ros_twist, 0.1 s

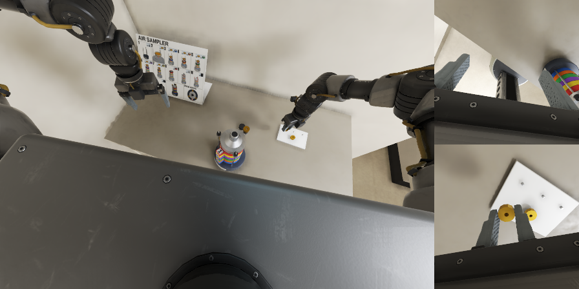R 558 -277 79, 0 0 -100, 53 -85 0, 25. L 400 319 317, 0 0 -100, 29 -96 0, 110. Base. Camera 108 10 751, 39 8 -92, 20 -98 0

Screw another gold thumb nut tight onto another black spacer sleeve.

right_twist: {linear: {x: -0.061, y: 0.177, z: 0.133}, angular: {x: 0.00, y: -0.03, z: 1.39}}
right_gripper: {position: 0.000}
left_twist: {linear: {x: 0.000, y: 0.000, z: 0.000}, angular: {x: 0.00, y: 0.00, z: 0.00}}
left_gripper: {position: 0.110}
cmd_vel: {linear: {x: 0.000, y: 0.000}, angular: {z: 0.00}}
